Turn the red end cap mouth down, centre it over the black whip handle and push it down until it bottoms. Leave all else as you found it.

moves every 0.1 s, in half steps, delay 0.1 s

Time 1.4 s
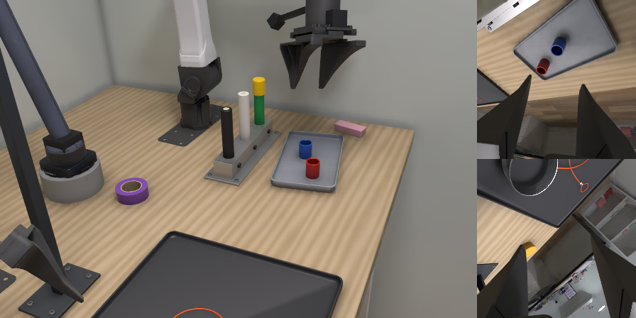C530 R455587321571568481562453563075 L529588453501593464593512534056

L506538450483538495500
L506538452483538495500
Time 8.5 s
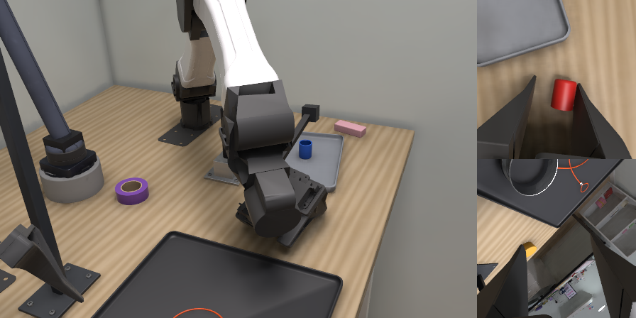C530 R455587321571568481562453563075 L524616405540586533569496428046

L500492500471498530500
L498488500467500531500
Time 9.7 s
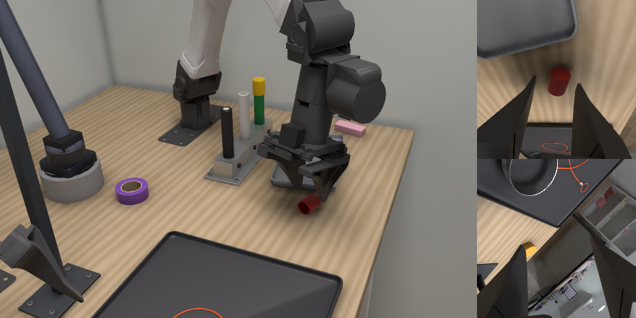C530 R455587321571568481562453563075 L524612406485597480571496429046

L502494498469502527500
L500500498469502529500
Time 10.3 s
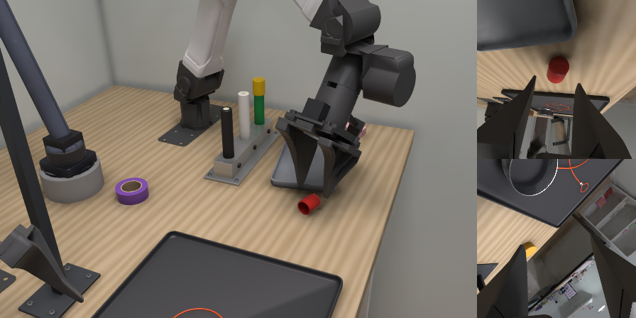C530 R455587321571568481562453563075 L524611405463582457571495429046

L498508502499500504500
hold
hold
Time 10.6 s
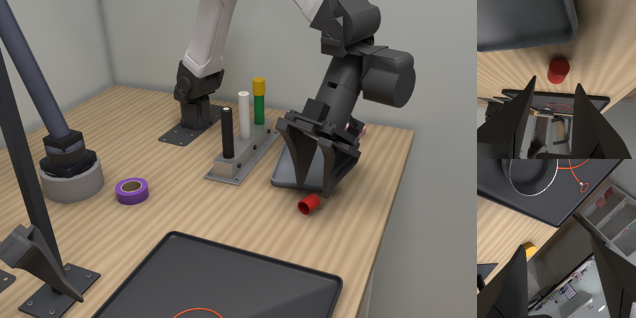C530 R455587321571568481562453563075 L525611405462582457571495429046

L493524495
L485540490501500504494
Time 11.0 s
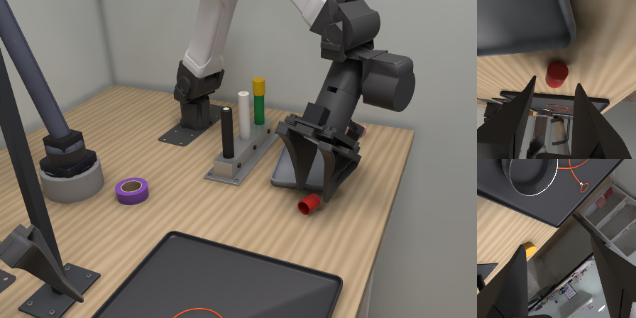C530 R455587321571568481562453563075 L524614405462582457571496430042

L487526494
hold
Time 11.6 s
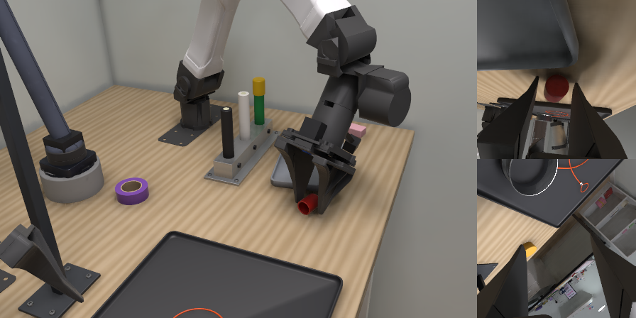C530 R455587321571568481562453563075 L523618404462582457571496430031

hold
hold
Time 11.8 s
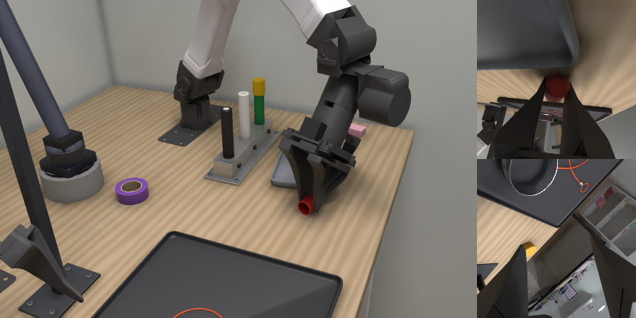C530 R455587321571568481562453563075 L523618403462582457571496430023

hold
L496494501503506494500
L497476504507510483500
L499458508508516473500
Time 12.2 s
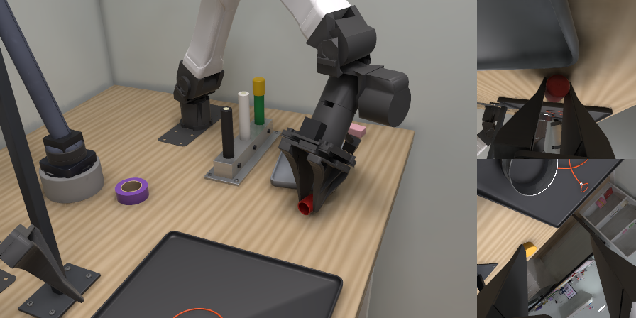C530 R455587321571568481562453563075 L522617403462582457570495429023

L501440506507520467500
L501432508506520462500
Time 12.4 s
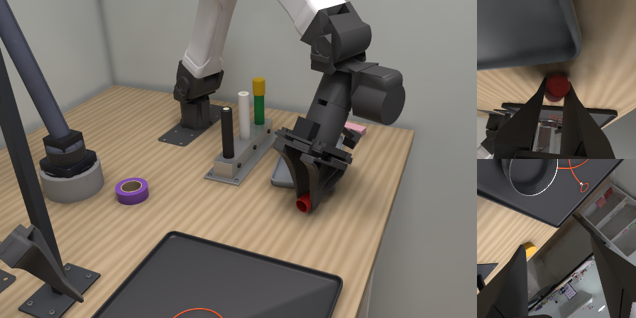C530 R455587321571568481562453563075 L522616405466586463566494425023

L500430512506520462500
L494434521508520463500
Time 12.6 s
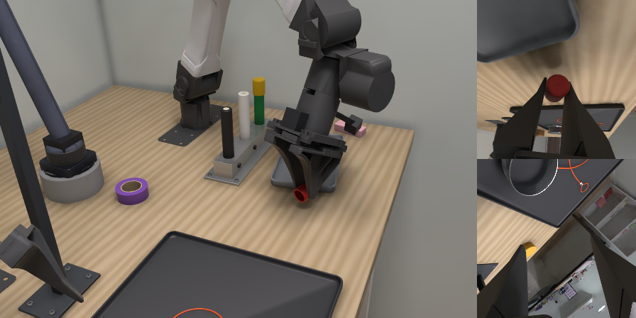C530 R455587321571568481562453563075 L522611406473591468560490421023

L489442531512520465500
L484448536514522466500
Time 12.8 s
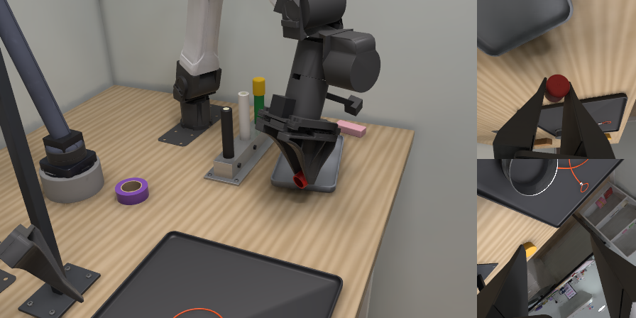C530 R455587321571568481562453563075 L522605407483594472554485417023

L481454541516522466500
L481456541514520466500
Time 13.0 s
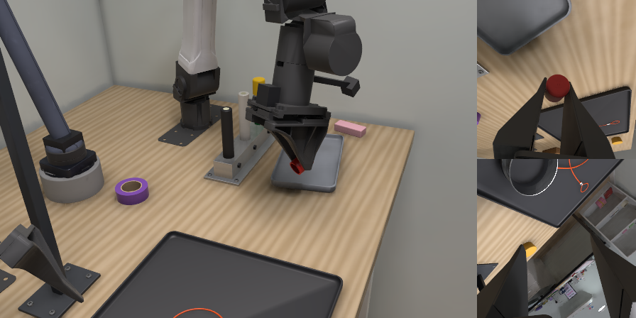C530 R455587321571568481562453563075 L520600410492597476546483413023

L481456541512520465500
L481456541512520465500
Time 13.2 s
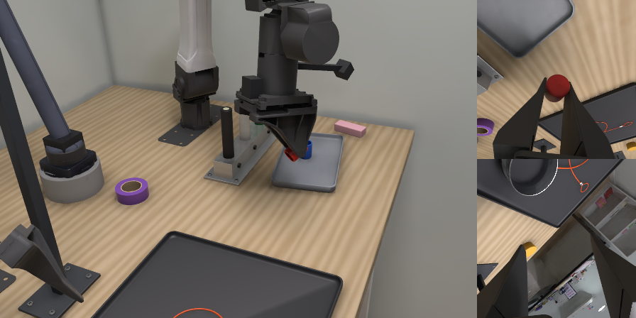C530 R455587321571568481562453563075 L519596413501598481538482409023

L481456543511520467500
L479456543511520467500
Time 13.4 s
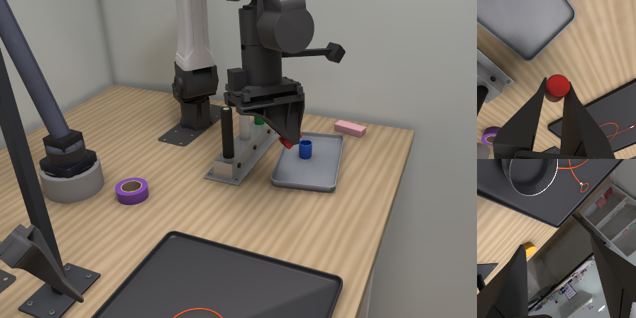C530 R455587321571568481562453563075 L517593416509598483532481407023

L477456543512522465500
L475460543514522466500
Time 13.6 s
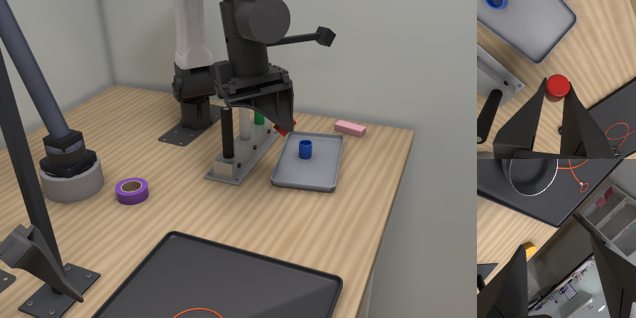C530 R455587321571568481562453563075 L516589419518597486525482405023

L475464543514520466500
L473468544512520465500
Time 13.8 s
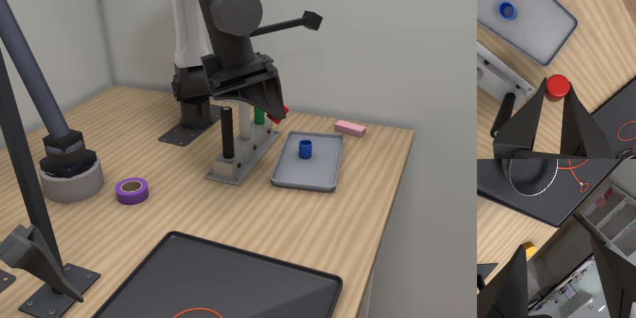C530 R455587321571568481562453563075 L513585422528595488516483403023

L470470546512520465500
L469476544510518465500
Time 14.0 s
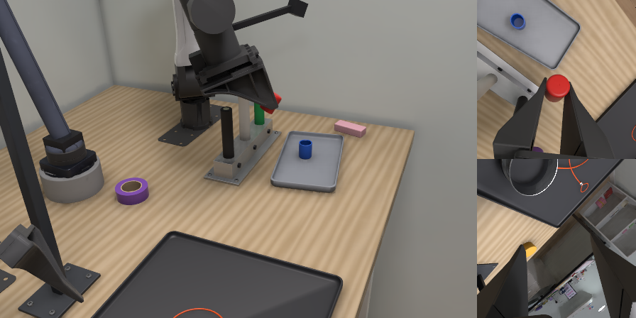C530 R455587321571568481562453563075 L510581427540591490506486401023

L470482538510518465500
L473492526510520465500
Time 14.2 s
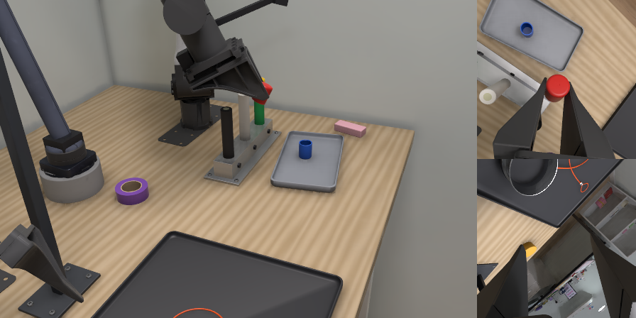C530 R455587321571568481562453563075 L506578430549587490498489401023

L479496517509520467500
L488498510508514477500
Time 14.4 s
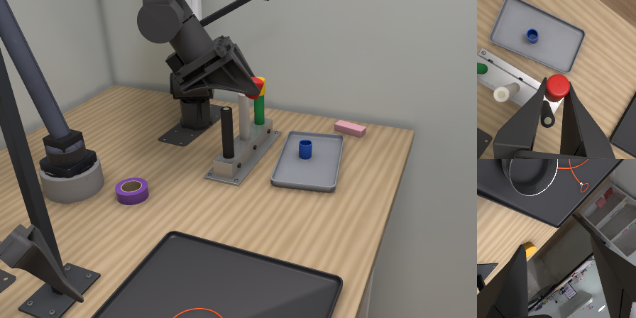C530 R455587321571568481562453563075 L503578433558581489491493401023

hold
hold
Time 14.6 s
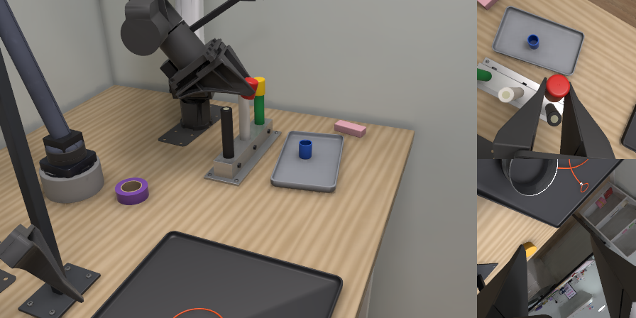C530 R455587321571568481562453563075 L502578433563576488485497401023

hold
L482514499498500498500
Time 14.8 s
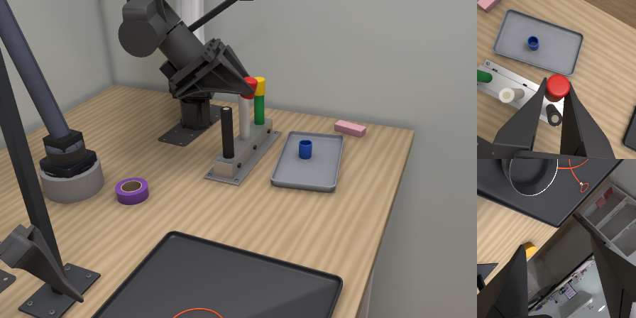C530 R455587321571568481562453563075 L502578433564576488484497401023

L464526494496500497500
L466530495
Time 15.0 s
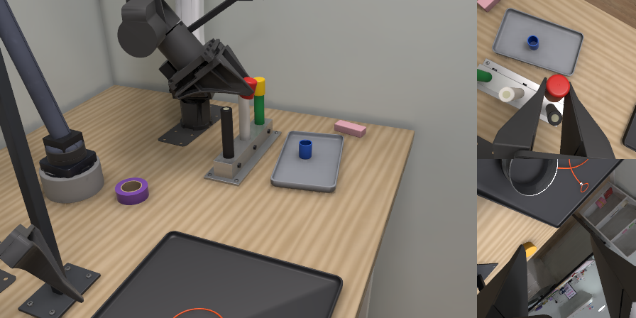C530 R455587321571568481562453563075 L501578433564576487484497401023

L478526500500500498500
L483524503501500504500
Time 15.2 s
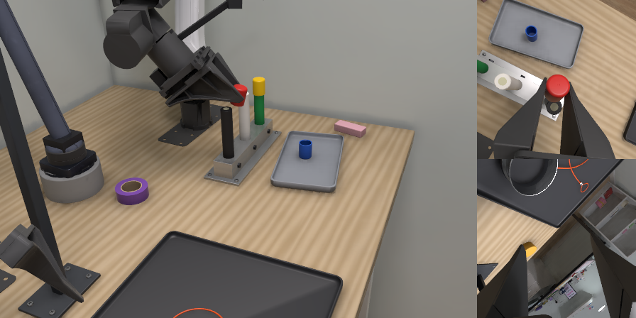C530 R455587321571568482562453563075 L496581432564576486484496401023

L481528503504500511500
L475532502506498515500
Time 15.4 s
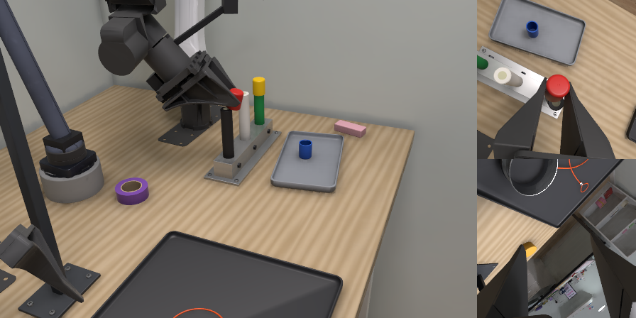C530 R455587321571568481562453563075 L495583433563576486484496401023

L465540504507498519500
L459542505507500521500
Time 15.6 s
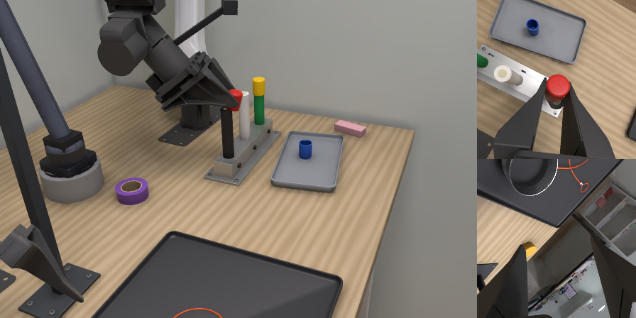C530 R455587321571568481562453563075 L495583433562577486484495401023

L454544507
L454544509511498518500
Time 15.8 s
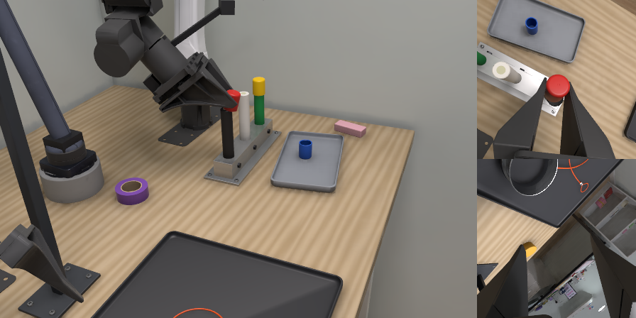C530 R455587321571568481562453563075 L493583432562577485484493401023

L460542512510496512500
L460540512505496507500
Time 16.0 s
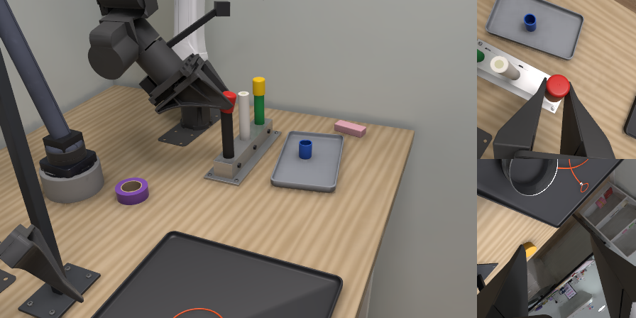C530 R455587321571568481562453563075 L492584432564576485484494401023

L460540512502496500500
L462538512499496494500
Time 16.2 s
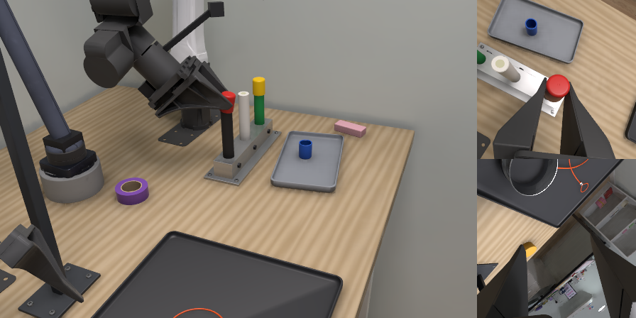C530 R455587321571568481562453563075 L491584432568572485485494401023

L468538511499496494500
L478538513502496502500
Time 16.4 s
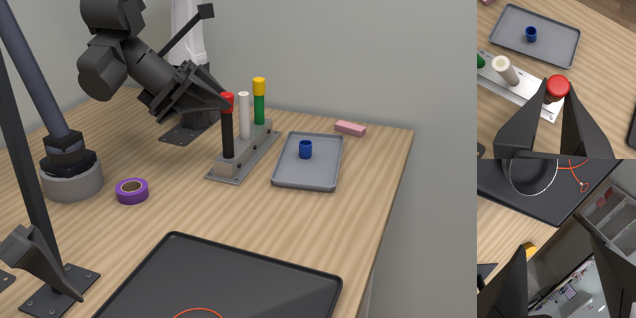C530 R455587321571568481562453563075 L491584432575564484485494401023

L488540512507498509500
L488548514510504516500
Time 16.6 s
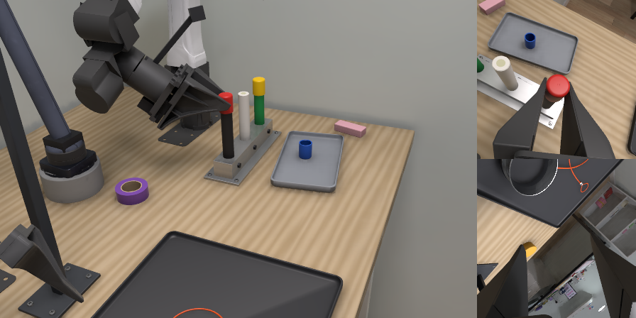C530 R455587321571568481562453563075 L491584432579559483485493401023

L487554516511512518500
L487558520513520522500
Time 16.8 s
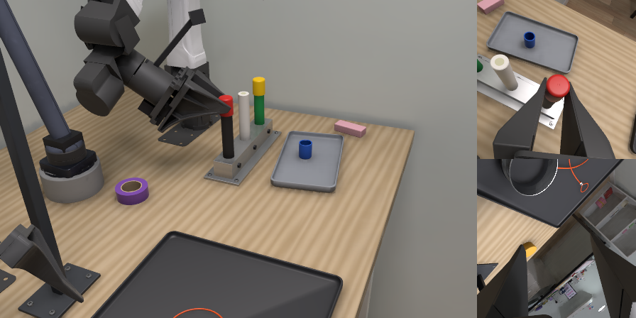C530 R455587321571568481562453563075 L491585432579559482482494402023

L486564524514522525500
L486558524
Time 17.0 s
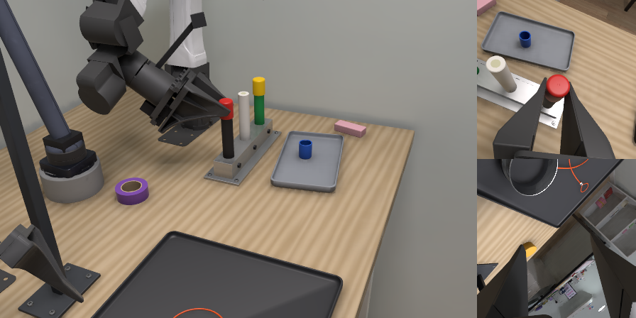C530 R455587321571568481562453563075 L491586432578559478477495403023

L486556526517502523500
L488556526
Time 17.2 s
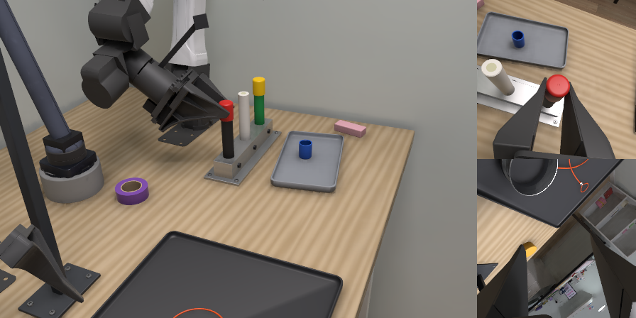C530 R455587321571568481562453563075 L490587432575559470467494406023

hold
L485562528518494525500
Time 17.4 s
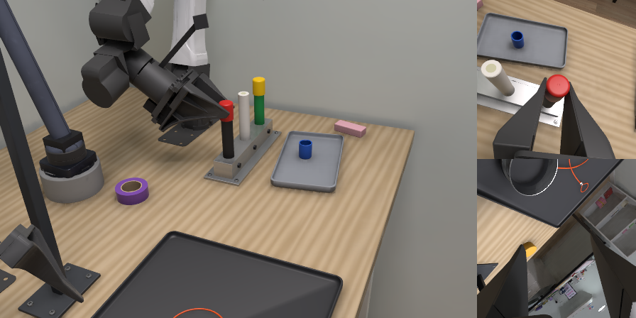C530 R455587321571568482562453563075 L490587432575559470467495406023

L477586531519484533500
L466612535521474544500
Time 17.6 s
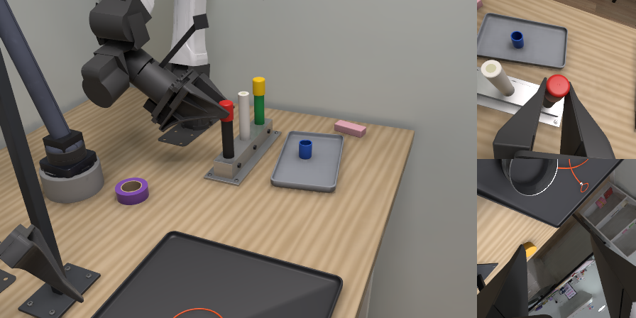C530 R455587321571568481562453563075 L490587432575559470467494406023

L455634539524466555500
L445646542524460565500
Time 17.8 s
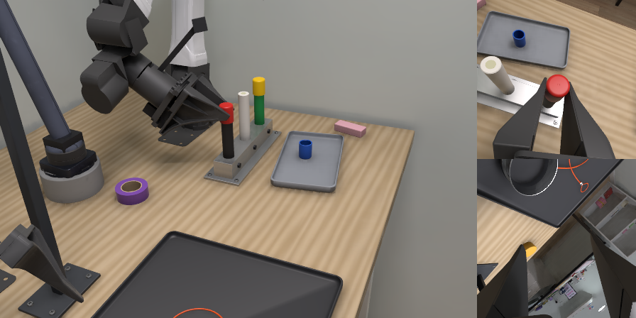C530 R455587321571568481562453563075 L490590432576559473471494404023

L437650540521458572500
L429660537518454578500
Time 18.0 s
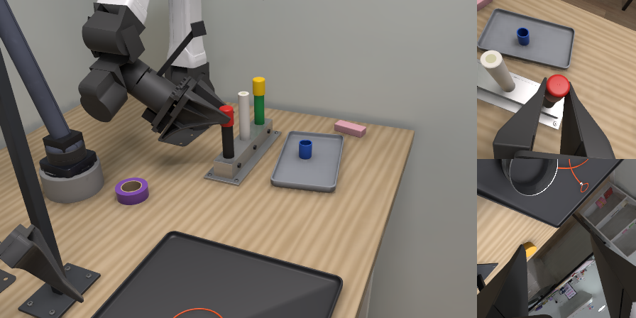C530 R455587321571568481562453563075 L490590432577559476475494403023

L422666534515454581500
L421662528509454581500
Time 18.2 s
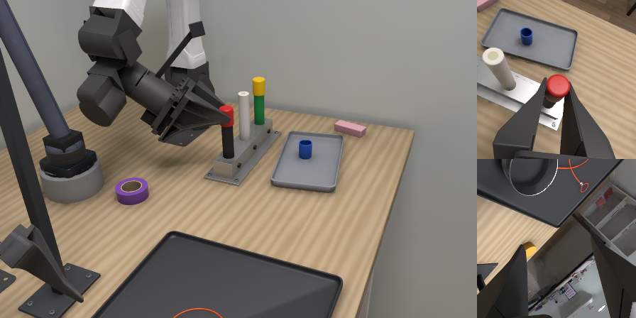C530 R455587321571568481562453563075 L491591432579558481480494402023

L435640526507462570500
L452612523505470558500
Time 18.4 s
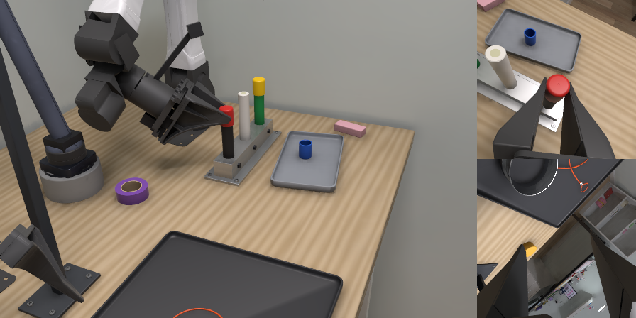C530 R455587321571568481562453563075 L491591432581557485486494401023

L469582519505480541500
L484550514504486527500
L496516510504492511500
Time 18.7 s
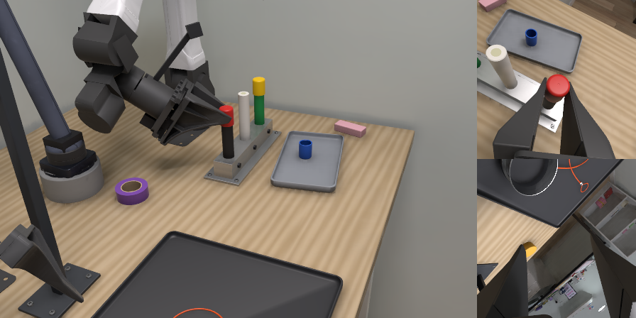C530 R455587321571568481562453563075 L491590432581557486487494401023

L504488503502498498500
L506480501501500496500
L506476499501500494500
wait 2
L504488499501500496500
L504498499500500500527
L504500499
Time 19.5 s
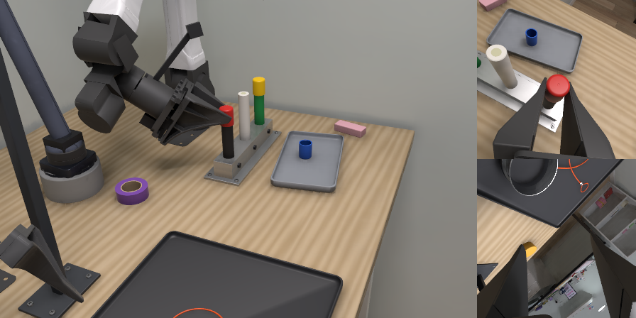C530 R455587321571568481562453563075 L491589432582556486487495401023

hold
L502500500
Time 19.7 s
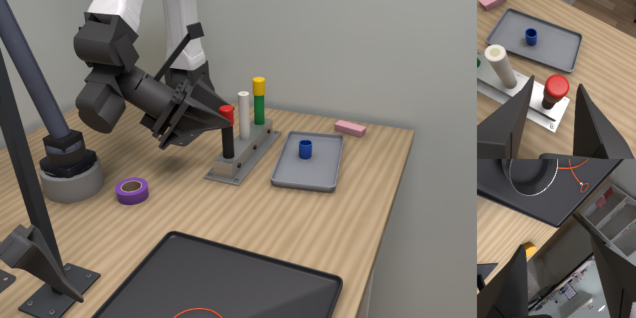C530 R455587321571568481562453563075 L491590432582556486487495401050

L502496500500502500506
L500482500500506498500
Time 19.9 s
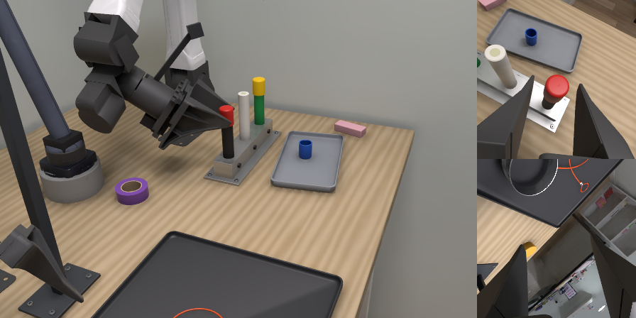C530 R455587321571568481562453563075 L491590432582556486487495401050

L496464499500512498504
L494442499498522498500
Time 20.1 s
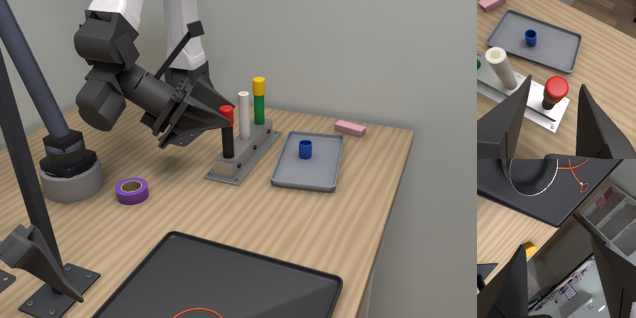C530 R455587321571568481562453563075 L491588432582556485485496401060

L490424496498532500500
L491422494498536500500
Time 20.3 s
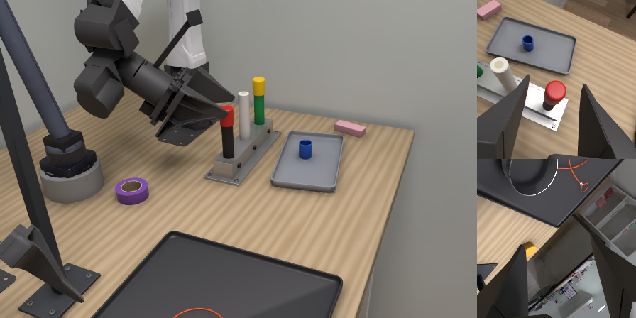C530 R455587321571568481562453563075 L491583432580555478477496403060

L493428495500534498500
L494452497501522496500
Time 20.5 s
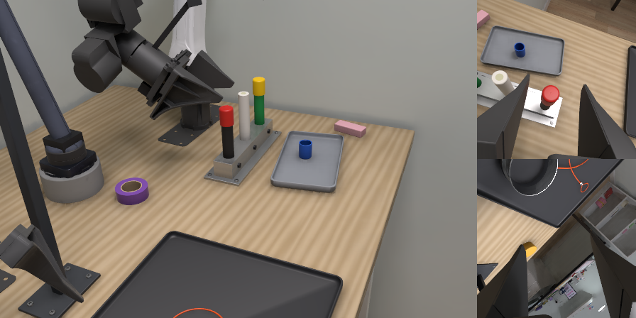C530 R455587321571568481562453563075 L490576432577556469466495406060

hold
L498488498
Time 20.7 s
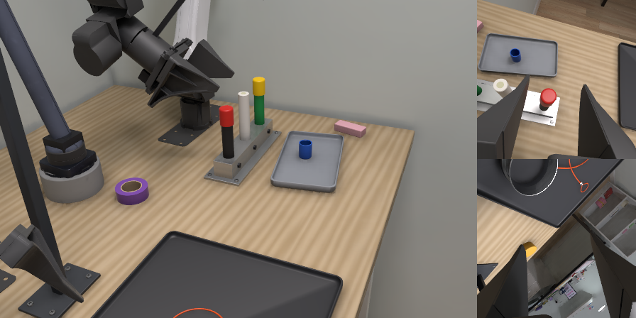C530 R455587321571568481562453563075 L489573432576555465461496408060

L500490498498504500500
hold
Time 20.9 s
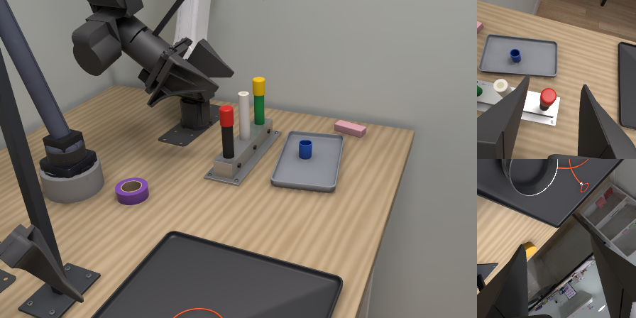C530 R455587321571568481562453563075 L489573432576555465460497408060

hold
hold
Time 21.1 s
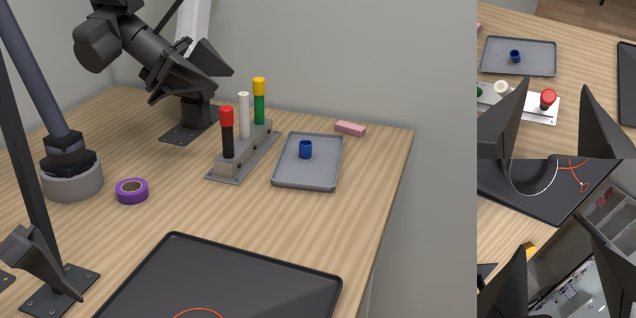C530 R455587321571568481562453563075 L489572432575555464459496409060

hold
hold
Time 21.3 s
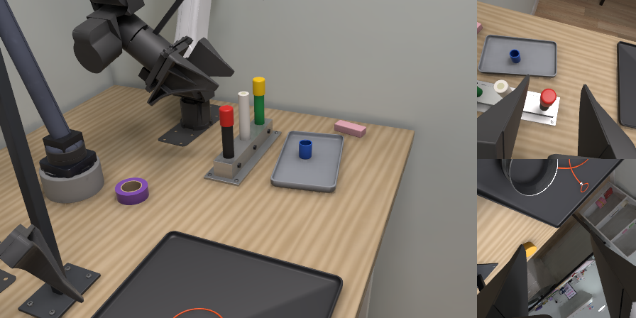C530 R455587321571568481562453563075 L489572432575555464460496409060

hold
hold
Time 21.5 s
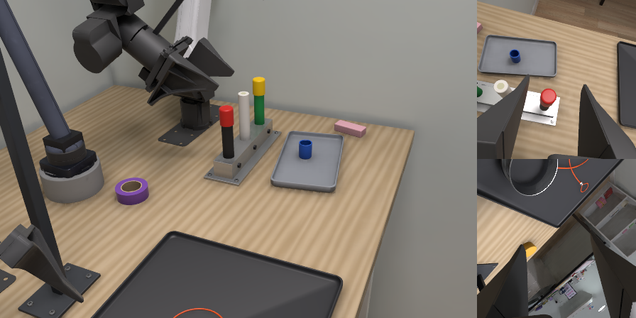C530 R455587321571568481562453563075 L489572432575555464460496409060

hold
hold
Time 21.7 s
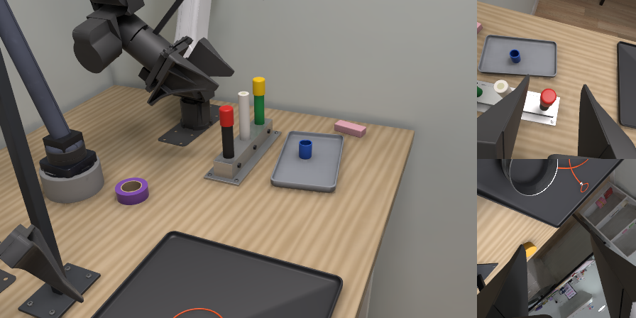C530 R455587321571568481562453563075 L489572432575555464460496409060

hold
